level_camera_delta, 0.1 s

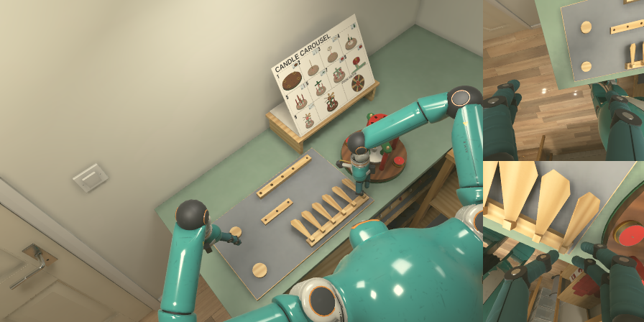R 265 1209 669, 13 98 -15, 39 9 92, 26, tips 0 -16 146, 12 34 147, -12 20 146. L -218 972 371, -1 100 0, 93 1 38, 126, tips 0 75 145, 12 -74 147, -12 -74 147. Base. Camera 1286, -12 82 56, 99 14 0

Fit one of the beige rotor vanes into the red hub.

R500500500500500500502t500500500i500504500m500500500 L500500500 B500500500
